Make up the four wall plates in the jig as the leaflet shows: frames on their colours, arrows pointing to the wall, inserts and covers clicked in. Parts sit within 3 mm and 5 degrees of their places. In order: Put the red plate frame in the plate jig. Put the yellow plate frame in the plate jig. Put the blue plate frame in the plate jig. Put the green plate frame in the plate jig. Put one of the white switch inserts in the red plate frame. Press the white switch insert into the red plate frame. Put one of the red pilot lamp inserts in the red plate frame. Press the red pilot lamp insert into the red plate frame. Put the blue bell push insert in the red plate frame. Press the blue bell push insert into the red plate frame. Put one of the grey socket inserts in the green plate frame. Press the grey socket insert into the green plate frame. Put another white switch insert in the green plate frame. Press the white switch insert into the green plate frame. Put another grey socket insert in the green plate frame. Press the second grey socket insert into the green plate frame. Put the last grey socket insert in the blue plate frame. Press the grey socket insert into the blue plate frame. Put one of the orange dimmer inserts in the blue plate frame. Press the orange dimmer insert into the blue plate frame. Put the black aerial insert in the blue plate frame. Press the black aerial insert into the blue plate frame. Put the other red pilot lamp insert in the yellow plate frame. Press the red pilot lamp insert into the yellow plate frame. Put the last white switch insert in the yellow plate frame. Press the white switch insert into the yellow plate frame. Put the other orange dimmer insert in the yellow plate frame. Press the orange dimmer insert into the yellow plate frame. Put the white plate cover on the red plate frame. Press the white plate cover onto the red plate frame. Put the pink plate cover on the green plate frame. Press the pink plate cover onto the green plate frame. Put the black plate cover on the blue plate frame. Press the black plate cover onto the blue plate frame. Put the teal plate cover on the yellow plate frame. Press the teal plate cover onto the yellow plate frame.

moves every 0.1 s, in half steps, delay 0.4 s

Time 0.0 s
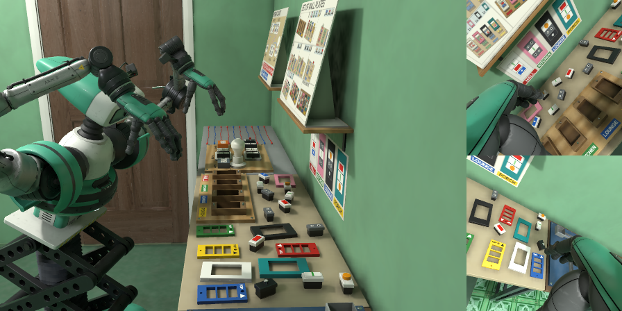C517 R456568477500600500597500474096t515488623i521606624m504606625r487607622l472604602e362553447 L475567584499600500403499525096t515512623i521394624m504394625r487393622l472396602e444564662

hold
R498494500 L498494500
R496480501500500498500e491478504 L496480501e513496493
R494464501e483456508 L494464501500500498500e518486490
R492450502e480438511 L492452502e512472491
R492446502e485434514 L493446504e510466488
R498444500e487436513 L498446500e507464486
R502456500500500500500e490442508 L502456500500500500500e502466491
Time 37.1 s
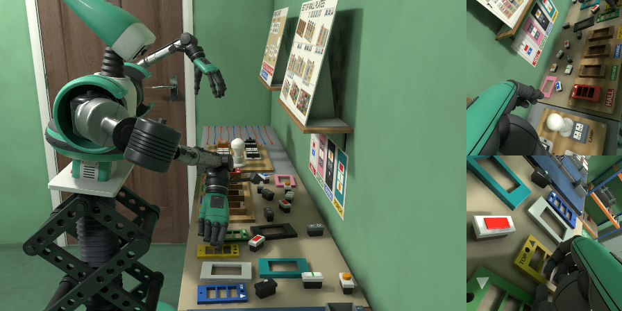C517 R491638493488599495505495400007t518531606i518563608m507544574r490540566l479539559e461558452 L473563657501600500426500567096t515512623i521394624m504394625r487393622l472396602e383552687

hold
R500496500
hold
hold
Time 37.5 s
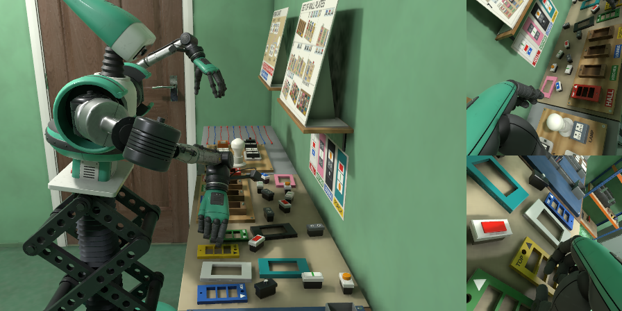C517 R491635493488599495505495400007t518531606i518563608m507544574r490540566l479539559e461557452 L473563657501600500426500567096t515512623i521394624m504394625r487393622l472396602e383552687

R500498500
R500496500
R500496500
R500498500500502500500
R500500500
R500504500
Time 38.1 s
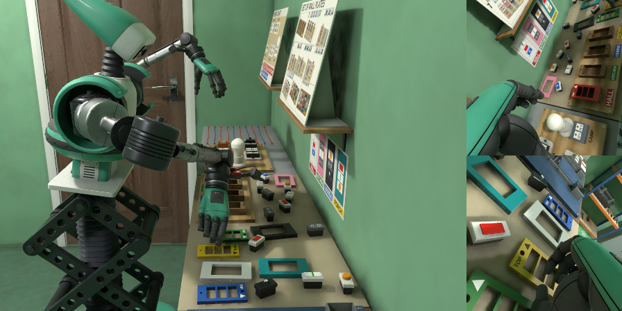C517 R491634493488599495505495400007t518531606i518563608m507544574r490540566l479539559e460557451 L473563657501600500426500567096t515512623i521394624m504394625r487393622l472396602e383552687

hold
hold
hold
R500502500
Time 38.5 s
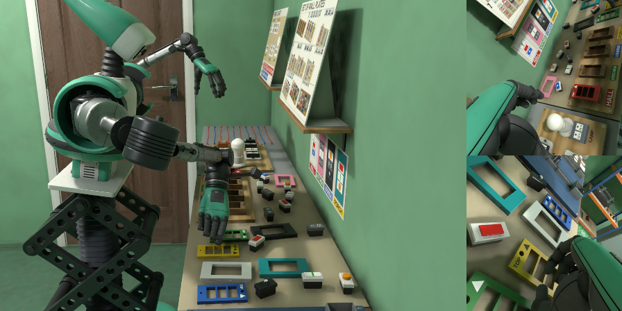C517 R491634493488599495504495400007t518531606i518563608m507544574r490540566l479539559e460557451 L473563657501600500426500567096t515512623i521394624m504394625r487393622l472396602e383552687

R500506500
R500510500502498500500
R500512500
R498512500500500500500
R498512500
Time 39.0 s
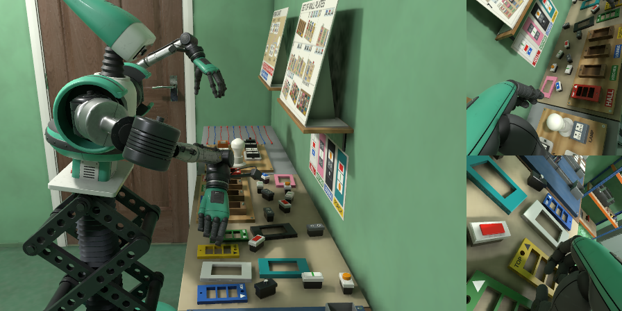C517 R491635493488599495504495400007t518531606i518563608m507544574r490540566l479539559e461557452 L473563657501600500426500567096t515512623i521394624m504394625r487393622l472396602e383552687

R500512500
R500510500
R500498498
R500498498
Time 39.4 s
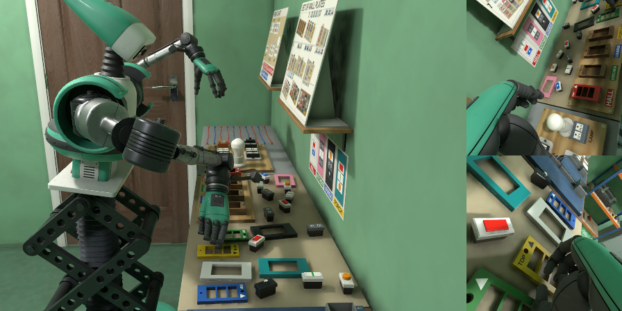C517 R491637493488599495505496400007t518531606i518563608m507544574r490540566l479539559e461558452 L473563657501600500426500567096t515512623i521394624m504394625r487393622l472396602e383552687

hold
hold
hold
hold
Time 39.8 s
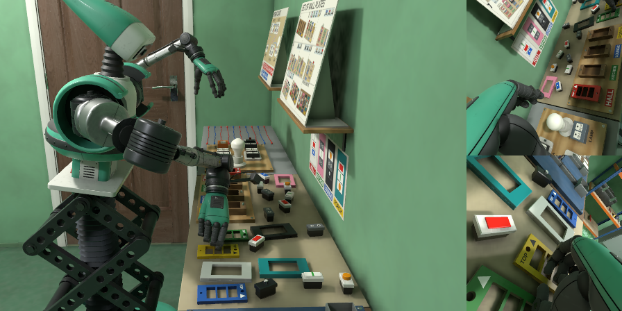C517 R491638493488599495505496400006t517532606i518563608m507544574r490540566l479539559e461558452 L473563657501600500426501567096t515512623i521394624m504394625r487393622l472396602e383552687

hold
R500494498
R500488500
R500484500
R500486500
R500490500
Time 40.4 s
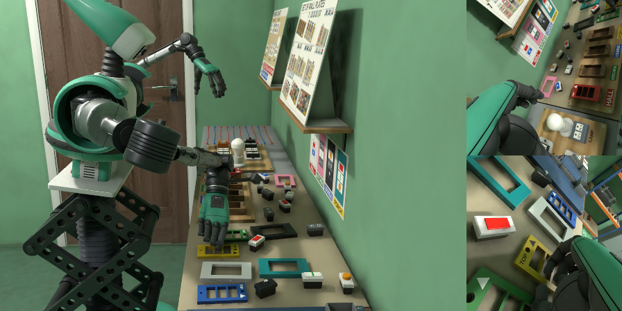C517 R491638493488599495505496400007t518531606i518563608m507544574r490540566l479539559e461558452 L473563657501600500426500567096t515512623i521394624m504394625r487393622l472396602e383552687

hold
hold
hold
R498494500
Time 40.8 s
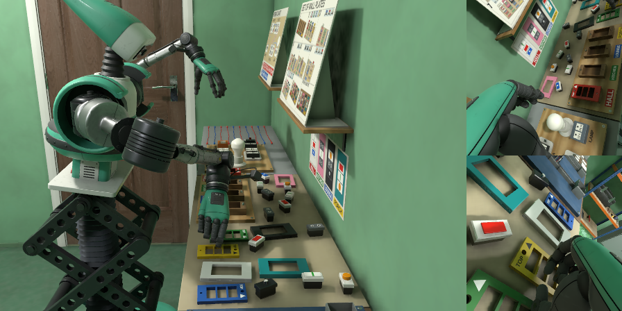C517 R491635493488599495505496400007t518531606i518563608m507544574r490540566l479539559e460558451 L473563657501600500426500567096t515512623i521394624m504394625r487393622l472396602e383552687

R498486500
R500476500
R500470498
R500472500
R500480500
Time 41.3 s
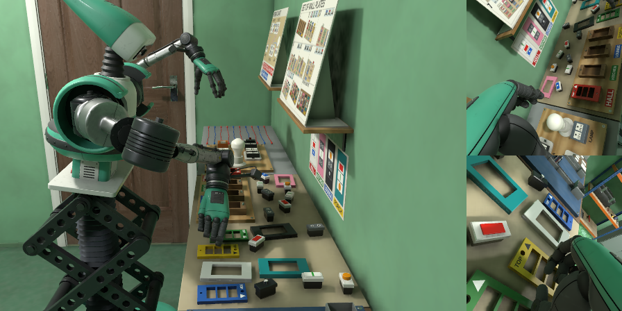C517 R491634493488599495505496400007t518531606i518563608m507544574r490540566l479539559e460557451 L473563657501600500426500567096t515512623i521394624m504394625r487393622l472396602e383552687

hold
R500498500
hold
hold
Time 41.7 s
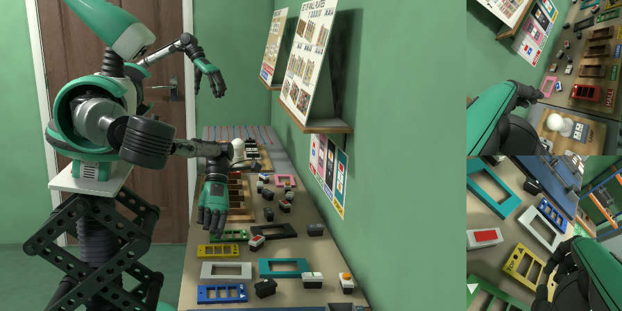C517 R491629493488599495505496400007t518531607i518563608m507544574r490540566l479539559e459556450 L473563657501600500426500567096t515512623i521394624m504394625r487393622l472396602e383552687

Rt500499501i500501502
Rt500493509i498509511
Rt500477517i497525517
Rt498465515i498534513
Rt500467507i500527505
Rt498479500i501517499
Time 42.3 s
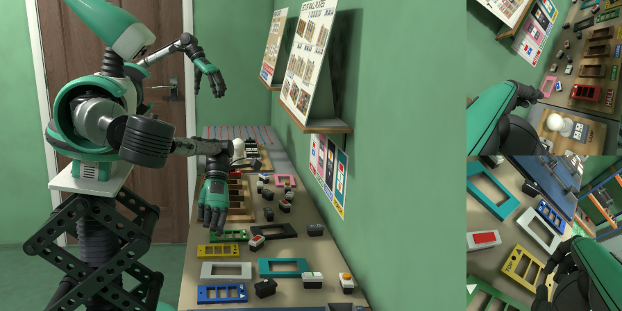C517 R491628493488599495505496400007t518531607i518563608m507544574r490540566l479539559e459555450 L473563657501600500426500567096t515512623i521394624m504394625r487393622l472396602e383552687

hold
Ri500503499
hold
hold
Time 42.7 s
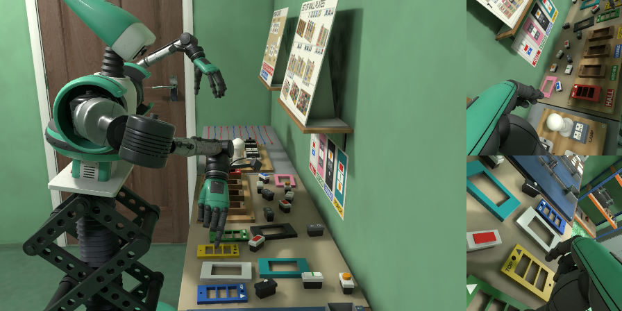C517 R491628493488599495505496400060t517496625i515599625m507544574r490540566l479539559e459555450 L473563657501600500426500567096t515512623i521394624m504394625r487393622l472396602e383552687

hold
R502500498500496500500t500510502i500495502
R506500494502492500500t500516502i500489502
R510498492504480500500t500515501i500489501
R512496491504464500500t500509500i500488500
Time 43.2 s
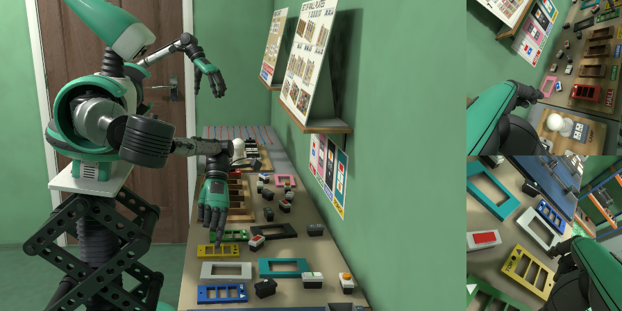C517 R491628493488599495505496400072t515488623i515606624m507544574r490540566l479539559e459555450 L473563657501600500426500567096t515512623i521394624m504394625r487393622l472396602e383552687

R513498489504446498500t500503500i500495500e463490474
R513502487504432498500t500518499i500480500m500500498r500501498l500501498e447492466
R511506486506422498500t499501500i499498500m499500500r499500500l501500500e428496459
R511510486506418498500t500512499i500488499m500500499r500500499l500500499
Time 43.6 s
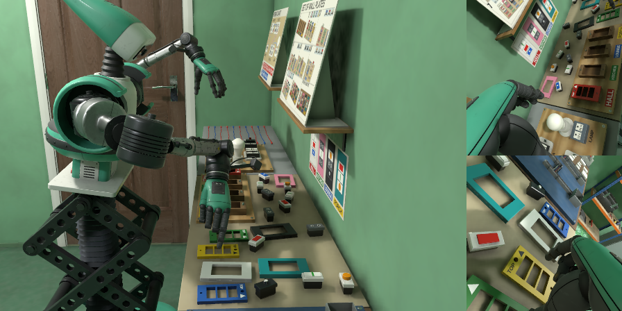C517 R492628492488599496512497401052t516502625i515595626m507544574r490540566l479539559e457555449 L473563657501600500426500567096t515512623i521394624m504394625r487393622l472396602e383552687

R511508486506418498500t500492500i500508500m500500501r500500501l500500501
R509508488504418500500i500506500l500500501
R504504490504416500500
R500502490504416498500
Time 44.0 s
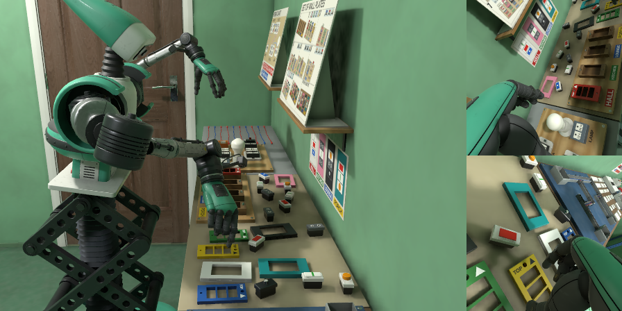C517 R495628489490599494555501416032t515514625i515580626m506544573r490540565l479539558e447554442 L473564657501600500426500567096t515512623i521394624m504394625r487393622l472396602e383552687

R496498492504418498500
R494494494504418498500
R492492496506416498500
R492492498506416498500e448504506
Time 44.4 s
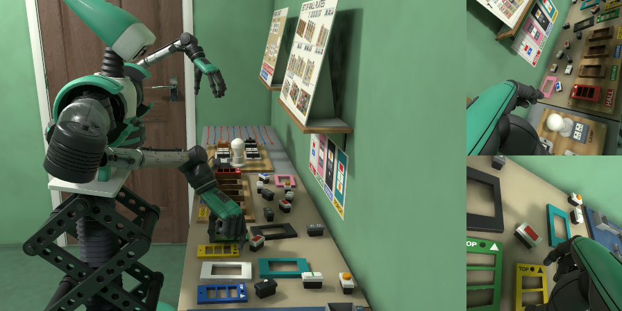C517 R497630487493599492592504462043t515507625i515587626m506544574r490540566l479539560e426557435 L473563657501600500426500567096t515512623i521394624m504394625r487393622l472396602e383552687

R492490498506420498500e472502503
R494490500506420500500e494502500
R492492502506420500500
R492492504506418500500
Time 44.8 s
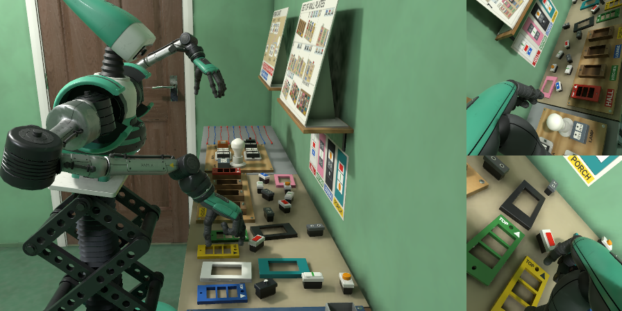C517 R495630486497600492598504522044t515506625i515587626m506544574r490540566l479539560e407559435 L473563657501600500426500567096t515512623i521394624m504394625r487393622l472396602e383552687

R492496504506416502500
R492502504504416504500
R494508504504426504500
R494512504504438502500
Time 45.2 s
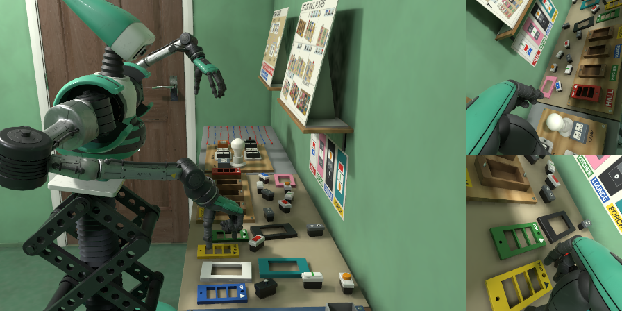C517 R494628486501600495574503567044t515506625i515587626m506544574r490540566l479539560e405560435 L473563657501600500426500567096t515512623i521394624m504394625r487393622l472396602e382551687

R494510504504454502500
R494506504502470502500
hold
R498500502500496500500
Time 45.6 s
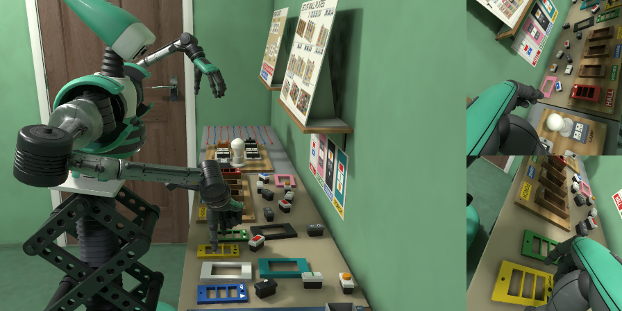C517 R492628487500600500518500598044t515506625i515587626m506544574r490540566l479539560e416558434 L473563657501600500426500567096t515512623i521394624m504394625r487393622l472396602e382551687

hold
R500500500
hold
R500504498
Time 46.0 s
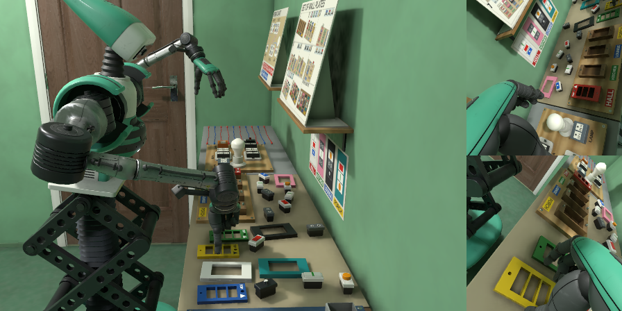C517 R491630488499600501495498600044t515506625i515587626m506544574r490540566l479539560e423557435 L473563657501600500426500567096t515512623i521394624m504394625r487393622l472396602e382551687

R500508498
R500510498
R500512500
R500512500
R500512500
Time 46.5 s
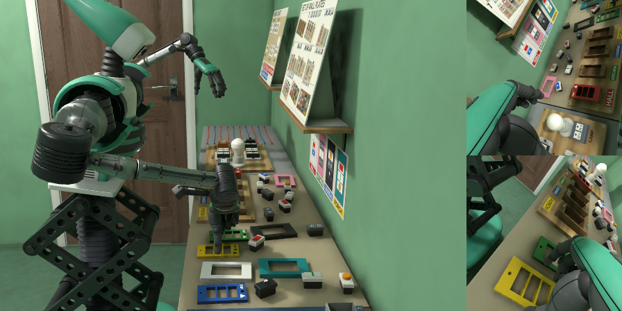C517 R491630488499600502494498600044t515506625i515587626m506544574r490540566l479539560e423557435 L473563657501600500426500567096t515512623i521394624m504394625r487393622l472396602e383551687

R500510500
R500510500
R500512500
R500512500
